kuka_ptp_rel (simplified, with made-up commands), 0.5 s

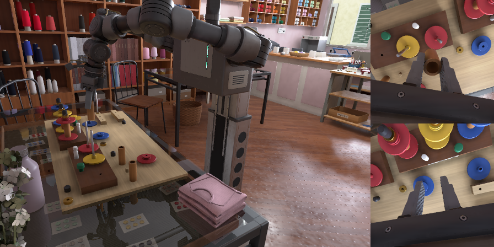R joints 113 50 -118 127 -70 -15 -7, 497 -341 223, 35 -5 -94, -16 -99 0, 28. L joints 109 -12 -112 70 -63 17 -41, 573 -95 249, 16 -12 -98, -59 -80 0, 26. Torso joints 758. Base. Camera 855 878 548, -57 -74 -36, -80 60 4

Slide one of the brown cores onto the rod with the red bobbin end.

R: PTP_REL {A1 3.68, A2 17.94, A3 -1.88, A4 -2.78, A5 -4.57, A6 4.10, A7 -12.11}
L: PTP_REL {A1 0.07, A2 -1.54, A3 -0.60, A4 -2.63, A5 -0.08, A6 1.47, A7 -1.31}
L: GRIP(0.3)
